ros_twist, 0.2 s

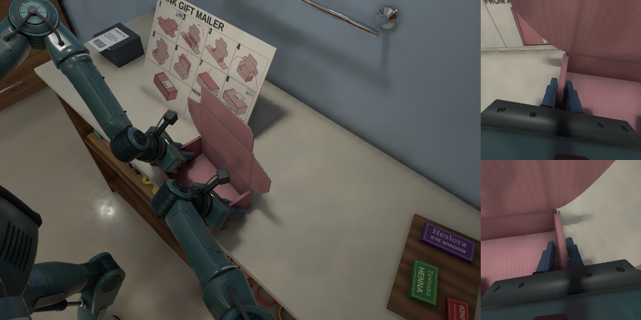R 503 -110 30, 65 -13 -75, 1 -98 18, 23. L 503 102 39, 65 10 -75, -3 -99 -16, 16. Base. Camera 265 -432 771, 37 47 -80, 78 -62 0

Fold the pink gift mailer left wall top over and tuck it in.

right_twist: {linear: {x: 0.000, y: 0.000, z: 0.000}, angular: {x: 0.00, y: 0.00, z: 0.00}}
right_gripper: {position: 0.023}
left_twist: {linear: {x: 0.010, y: 0.001, z: -0.035}, angular: {x: -0.01, y: -0.01, z: -0.01}}
left_gripper: {position: 0.015}
cmd_vel: {linear: {x: 0.000, y: 0.000}, angular: {z: 0.00}}
